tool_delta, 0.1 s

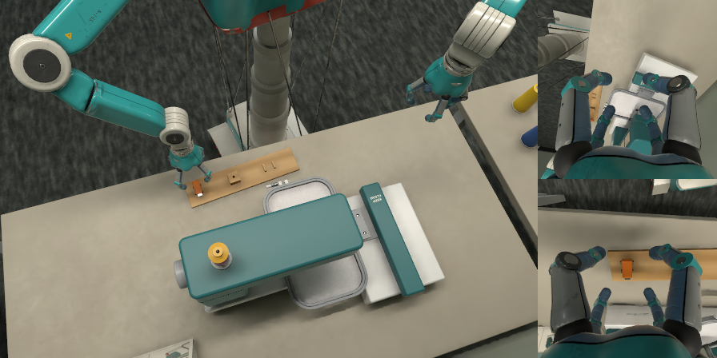R -191 998 418, 5 99 -13, 90 -10 -42, 77, tips 0 -45 123, 45 0 123, 0 45 123, -45 0 123. L 362 697 462, 0 100 1, 99 0 -13, 57, tips 0 35 123, 35 0 123, 0 -35 123, -35 0 123. Base. Camera 1066, 2 93 37, 100 -2 0

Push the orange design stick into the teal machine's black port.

R500499521500500498476t500513500i487500500m500488500r513500500 L500500500500500500501t500499500i500500499m500500500r500500500 B500500500
